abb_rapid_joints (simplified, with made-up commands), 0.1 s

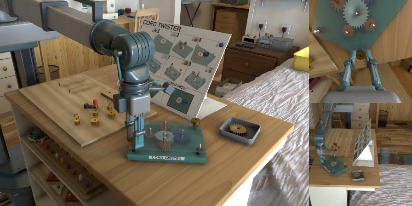R joints 1 85 215 215 0 -85 104, 936 -21 58, 0 0 -100, 96 -27 0, 25. Torso joints 675. Base. Camera 1342 -390 430, -61 66 -44, 73 69 2
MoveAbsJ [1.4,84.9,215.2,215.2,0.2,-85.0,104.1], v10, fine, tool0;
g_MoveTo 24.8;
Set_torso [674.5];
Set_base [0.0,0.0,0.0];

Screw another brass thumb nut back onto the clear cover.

MoveAbsJ [1.4,84.9,216.0,216.0,0.2,-85.4,136.6], v40, fine, tool0;
g_MoveTo 60.0;
Set_base [0.0,-0.2,0.0];
